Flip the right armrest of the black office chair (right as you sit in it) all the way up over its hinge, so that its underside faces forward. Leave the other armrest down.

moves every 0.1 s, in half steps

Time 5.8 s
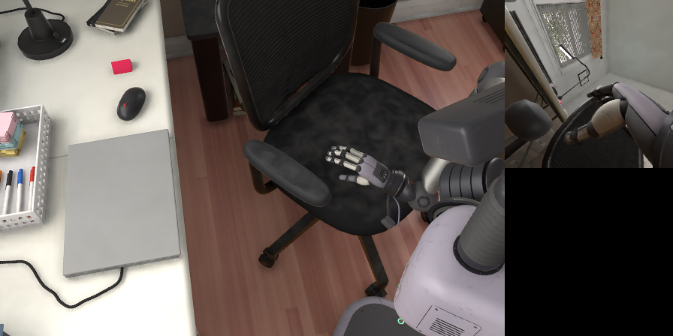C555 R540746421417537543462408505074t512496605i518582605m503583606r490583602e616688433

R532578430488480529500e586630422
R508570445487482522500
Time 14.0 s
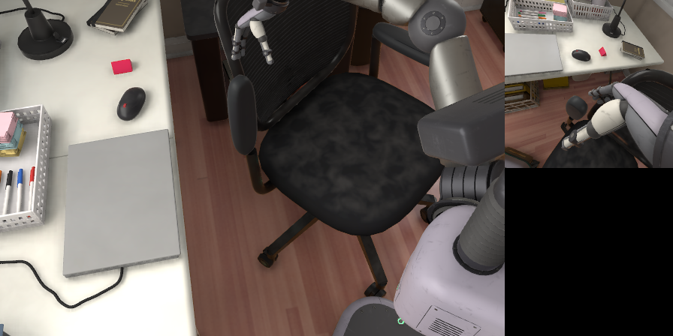C555 R492684454502586449424535555080t512489603i517588605m503590605r489590602e572641423

hold
R505492496
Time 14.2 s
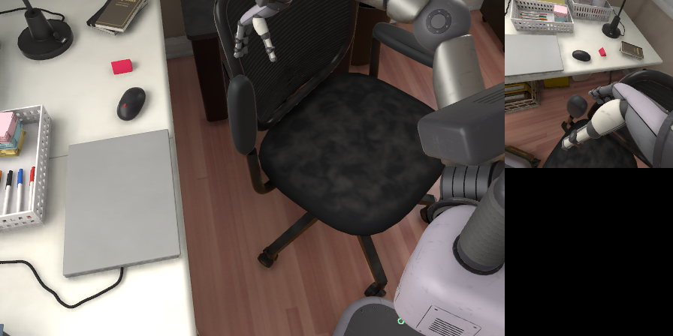C555 R493682454502586449424535555080t512489603i517588605m503590605r489590602e573640423

hold
hold
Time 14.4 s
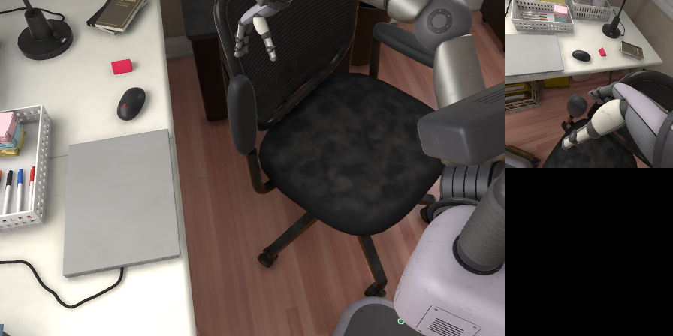C555 R493682453503586449424535555080t512489603i517588605m503590605r489590602e573640423

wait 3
R502498496
hold
hold
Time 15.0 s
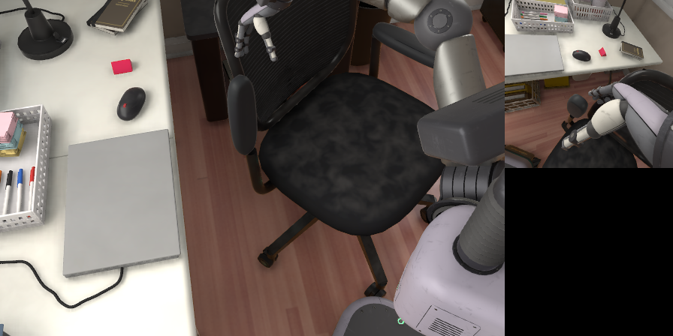C555 R493682453503586449424535555080t512489603i517588605m503590605r489590602e573640423

R500498497
hold
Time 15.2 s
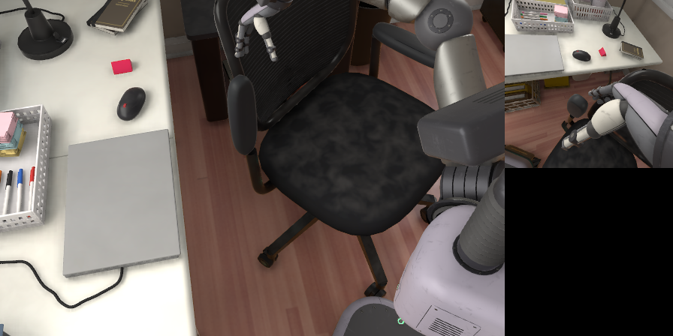C555 R493682453503586449424535555080t512489603i517588605m503590605r489590602e573640423

hold
hold
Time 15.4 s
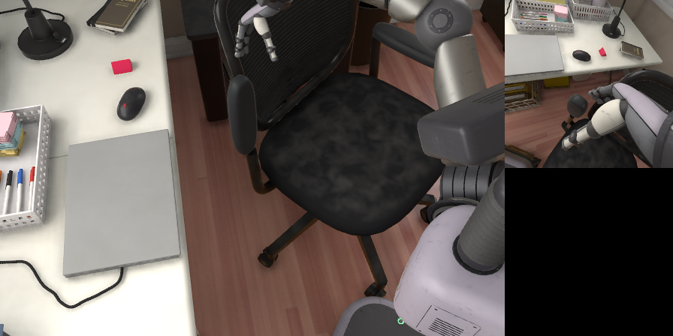C555 R493682453503586449424535555080t512489603i517588605m503590605r489590602e573640423

hold
hold
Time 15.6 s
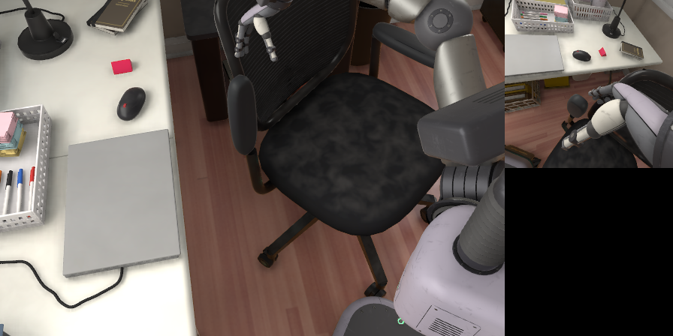C555 R493682453503586449424535555080t512489603i517588605m503590605r489590602e573640423

hold
hold
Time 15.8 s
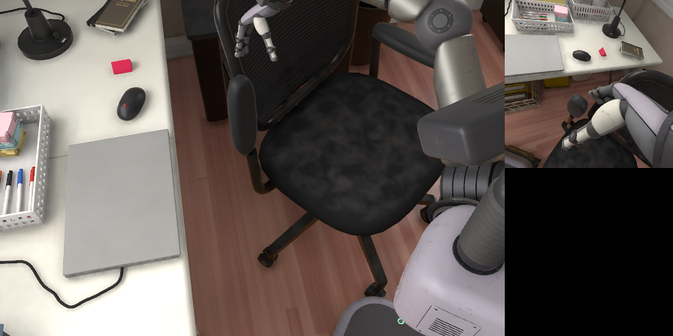C555 R493682453503586449424535555080t512489603i517588605m503590605r489590602e573640423

done
